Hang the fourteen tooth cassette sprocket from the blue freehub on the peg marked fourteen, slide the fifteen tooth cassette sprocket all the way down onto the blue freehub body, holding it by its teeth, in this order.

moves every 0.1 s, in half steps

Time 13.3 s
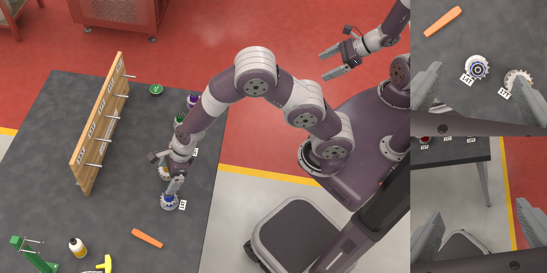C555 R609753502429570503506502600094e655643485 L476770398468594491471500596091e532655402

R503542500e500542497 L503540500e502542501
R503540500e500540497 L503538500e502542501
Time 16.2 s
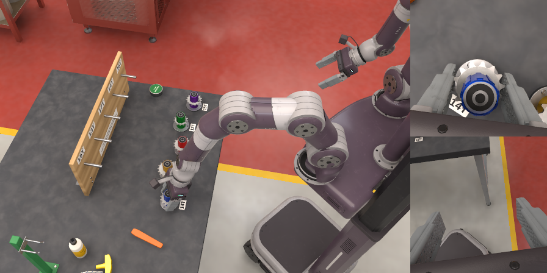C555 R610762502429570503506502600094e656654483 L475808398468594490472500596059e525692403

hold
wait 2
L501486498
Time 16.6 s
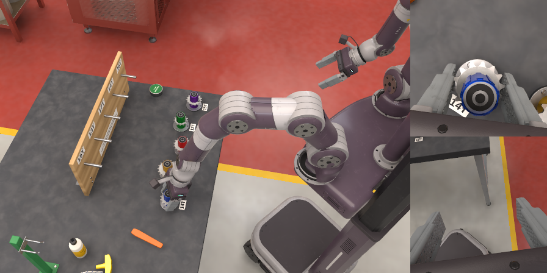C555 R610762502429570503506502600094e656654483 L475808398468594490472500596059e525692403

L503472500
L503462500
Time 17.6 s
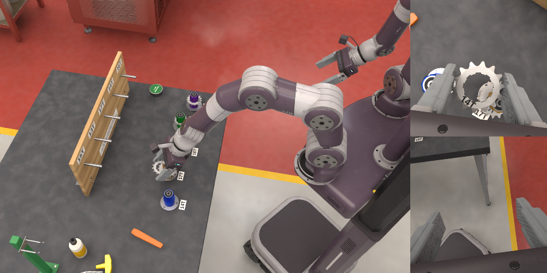C555 R610762502429571503506502600094e656654483 L467784417448585492481497598059e537678411

L455490606501516536500
L457490605501516536500
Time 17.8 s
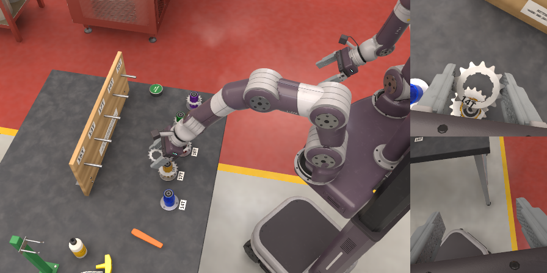C555 R610762502429571503506502600094e656654483 L462783428437578495487496599059e542685416

L457490608500516537500
L457490608500516537500
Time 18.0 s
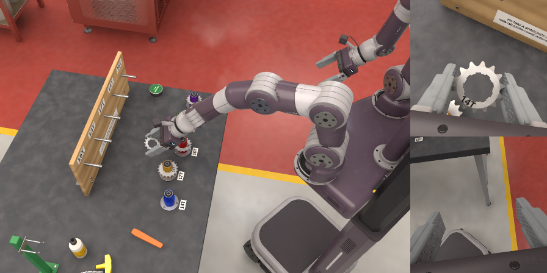C555 R610762502429571503506502600094e656654483 L457783440427569498493495600059e544692420

L459490609500516537500
L459490604498516536500
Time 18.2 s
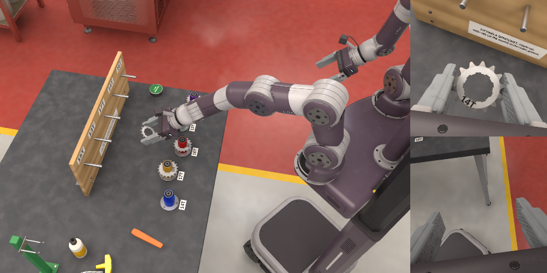C555 R610762502429571503506502600094e656654483 L453782451419559501499496600059e545700424

L460490607498516536500
L459488609501516536500
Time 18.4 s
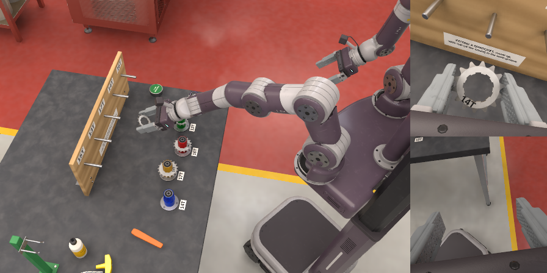C555 R610762502429570503506502600094e656654483 L448781463413548505504497600059e544708429

L462490604501516536500e483570547
L467490595500516533500
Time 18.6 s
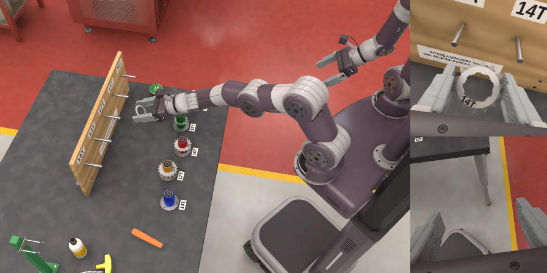C555 R610762502429571503507502600094e656654483 L444780474408537510510498599059e542715435

L473492580500514527500
L481492558499510522500e487544528
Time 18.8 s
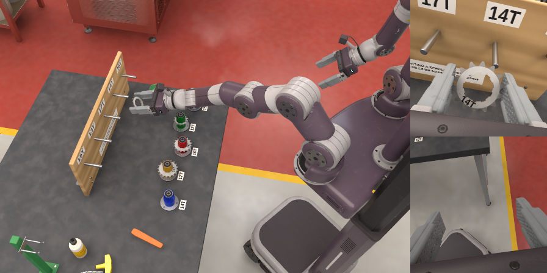C555 R610762502429571503507502600094e656654482 L441779482405529514514499599059e541722439

Re499502502 L488496536499506514500e487526520
L497498518500504507500e492512511
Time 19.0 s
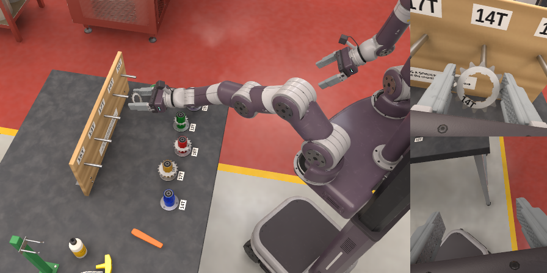C555 R610762502429570503506502600094e656654482 L439779486404525515516500599059e539724441

L499498504
hold
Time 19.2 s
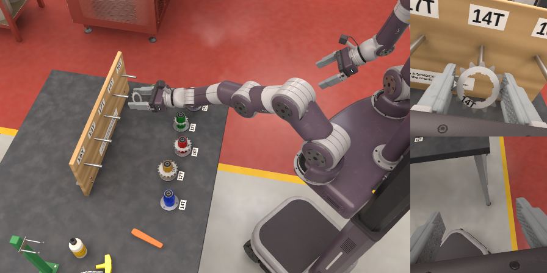C555 R610762502429570503506502600094e656654482 L439779486404524516516500599059e539725442

hold
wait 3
L500498497
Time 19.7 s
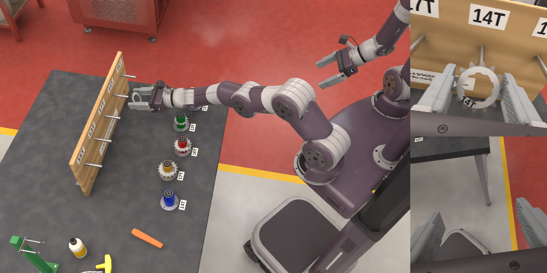C555 R610762502429570503506502600094e656654482 L439779486404524516516500599059e539725442

hold
hold
hold
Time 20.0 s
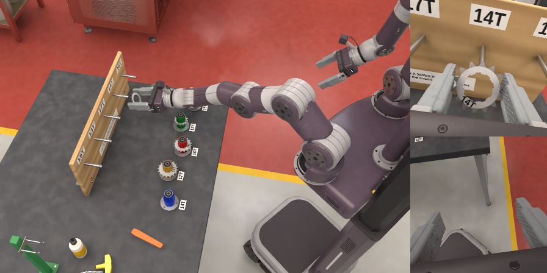C555 R610762502429570503506502600094e656654482 L439779486404524516516500599059e539725441

L490496503
L477494508500500503500
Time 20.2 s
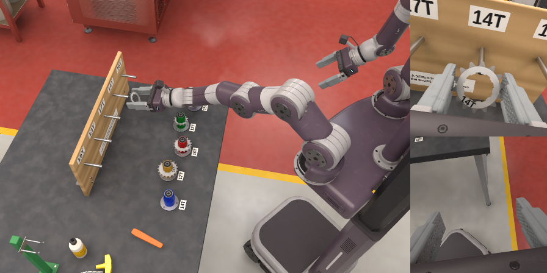C555 R610762502429570503506502600094e656654482 L437779486404524516516500599059e538726442

L468494509501500508500
Re498500503 L464494508502500514500e477536508
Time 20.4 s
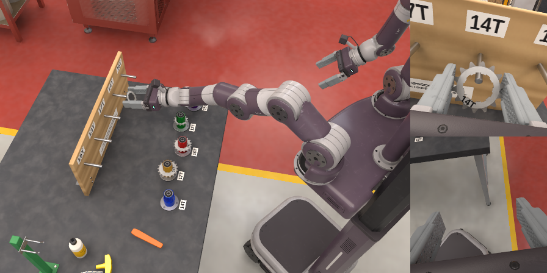C555 R610762502429570503506502600094e656654482 L433779487403520516516501599059e536729442

Re498500506 L462496507504500518500e474540508
L464498505504502518500
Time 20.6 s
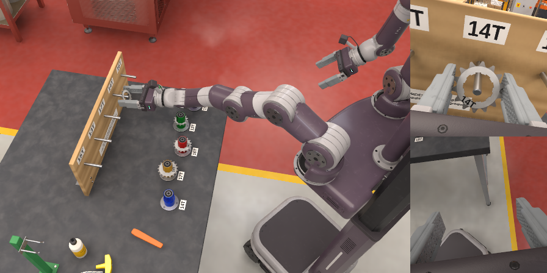C555 R610762502429570503506502600094e656654483 L429778488402514516516500599059e533733444

L472500504502502514500
L482502501501500508500
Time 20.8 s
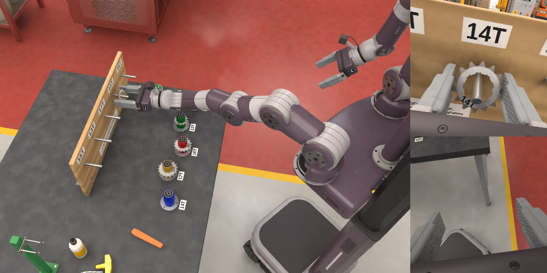C555 R610762502429571503506502600094e656654483 L426779489402510516516500599059e532738444

L487506500
L492508501
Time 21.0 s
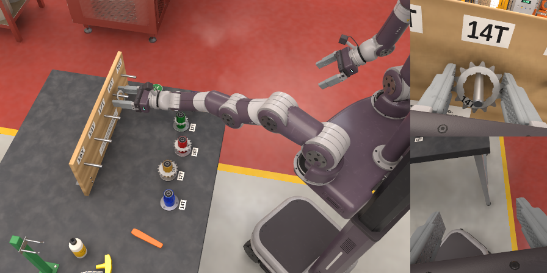C555 R610762502429570503506502600094e656654483 L424780489402509516516500599059e531742444

Re498500503 L497504500e489496504
hold
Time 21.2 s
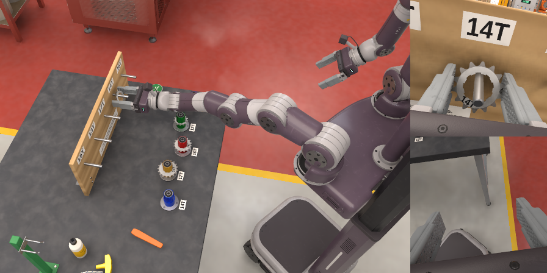C555 R610762502429571503506502600094e656654483 L424780489402509516516500599059e530742444

hold
hold
hold
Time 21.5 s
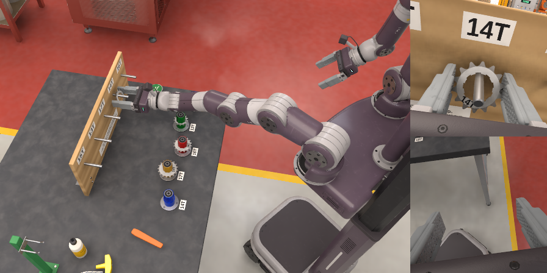C555 R610762502429570503506502600094e656654483 L424780489402509516516500599059e530741445

hold
L501496498500500500519
hold
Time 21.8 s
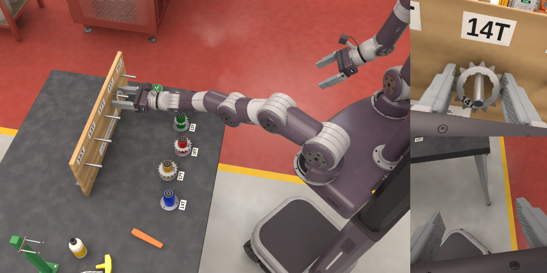C555 R610762502429570503506502600094e656654483 L424780489402509516516500599063e530741445

hold
hold
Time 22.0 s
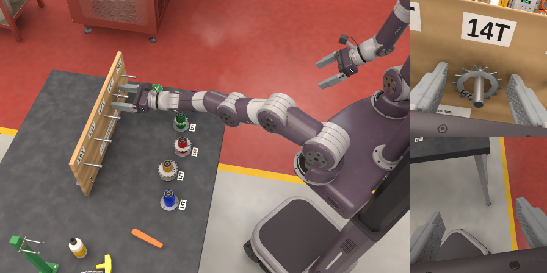C555 R610762502429570503506502600094e656654483 L424780489402509516516500599078e530741445

L511498498
L525496496
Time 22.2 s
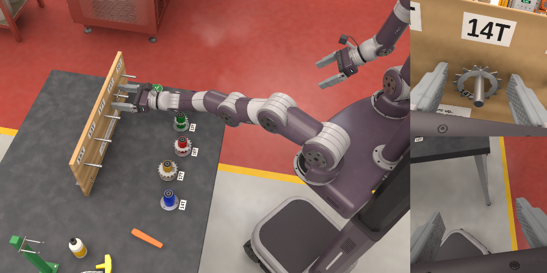C555 R610762502429570503506502600094e656654483 L424780489402509516516500599078e530740445

L543492492
L561490488
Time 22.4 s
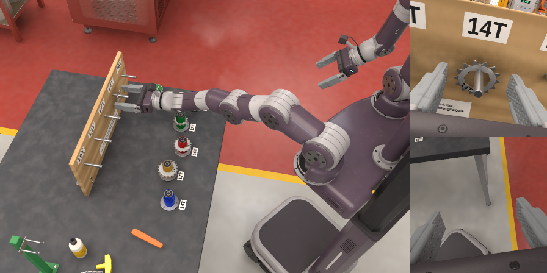C555 R609762502429571503506502600094e656654483 L429780488402509516516500599078e532736445

L572492494500498493500
L573496502503492480500
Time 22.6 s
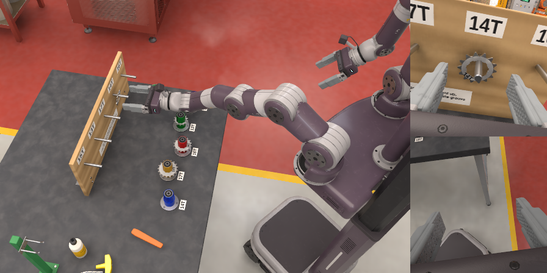C555 R610762502429570503506502600094e656654483 L436779488402511516516500599078e535729445

L567500510504488471503
L559504514502486467500
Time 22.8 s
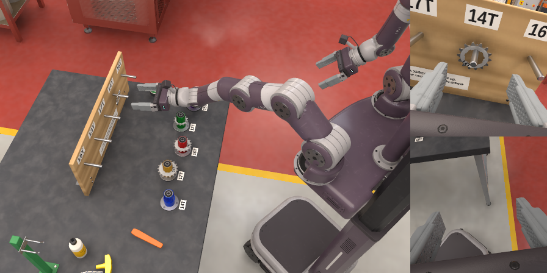C555 R610762502429570503506502600094e656654483 L444779489403521512512497599081e539722447

L554504518502484464500
L554504518503484462500
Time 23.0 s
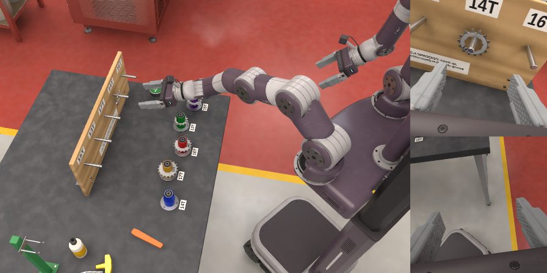C555 R610762502429570503506502600094e656654483 L449780491406533508506495600081e541716449

L556504519504486461500
L556504519502486461500
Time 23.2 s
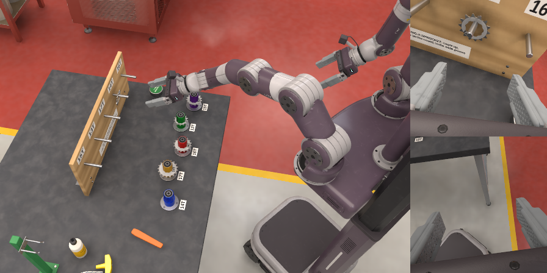C555 R610762502429570503506502600094e656654483 L455781493411546504500492600081e543710452

L558504519502486461503
L558506519503486462500
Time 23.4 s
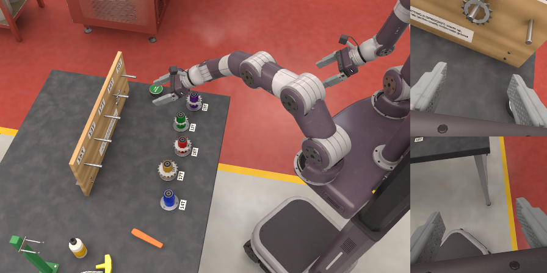C555 R610762502429570503506502600094e656654483 L461781495418557500494492600084e544705454

L558504519503486462500
L558504519503486462500
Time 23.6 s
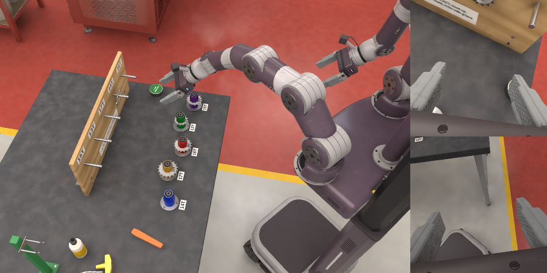C555 R610762502429570503506502600094e656654483 L467782497426568496488492599084e545701456

L560502520504486461500
L562502521504486461500
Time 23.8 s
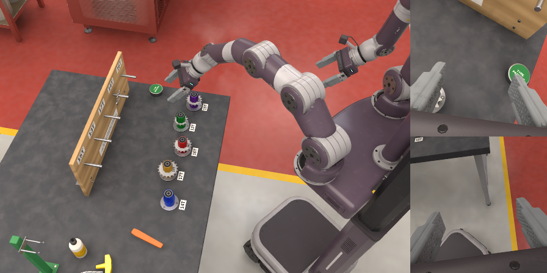C555 R610762502429570503506502600094e656654483 L474782500437577494482493598084e546699458

L562502521503486462503
L563504522503486462500
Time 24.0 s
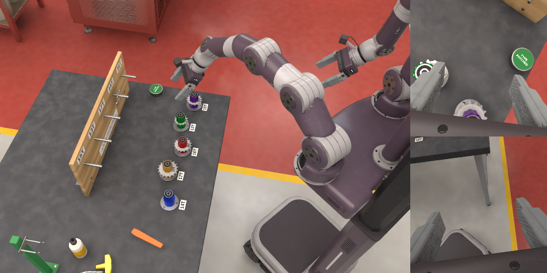C555 R610762502429570503506502600094e656654483 L480782502448585492476494597087e546698459

L562510524504486461500
L560520523504488461500
